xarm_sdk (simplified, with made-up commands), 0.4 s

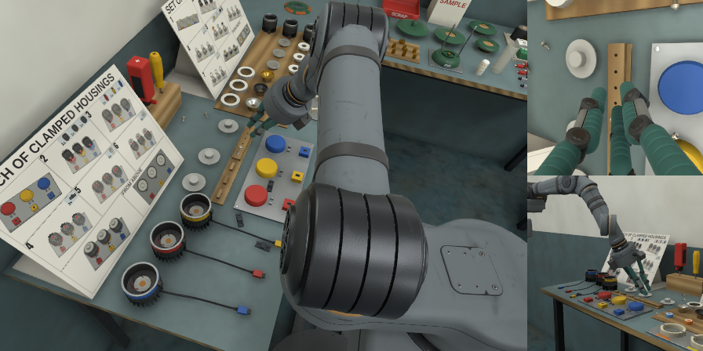R 424 -471 866, 45 -19 -87, -71 -67 -22, 19. Base. Camera 272 199 1521, 10 -62 -78, -95 -28 10
arm.set_servo_cartesian([423.8, -471.0, 865.9, -165.8, -26.3, -52.9])
arm.set_gripper_position(124)
base.move(0.0, 0.0, 0.0)

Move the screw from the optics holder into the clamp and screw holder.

arm.set_servo_cartesian([409.6, -508.7, 865.9, -195.7, -31.0, -26.0])
